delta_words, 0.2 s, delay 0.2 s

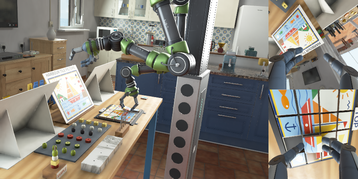R 3 550 1578, -17 98 5, -94 -18 27, 45, tips 0 -32 145, 12 30 146, -12 30 146. L -274 222 1302, -67 66 35, -71 -42 -57, 53, tips 0 36 145, 12 -35 147, -12 -34 146. Base. Camera 588, 2 26 97, 100 -9 0

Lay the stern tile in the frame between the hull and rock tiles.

R left 1 down 12 near 1 close 14t500502500i500498500m500498500 L right 0 open 1t500500500i500499499m500500500 B500500500
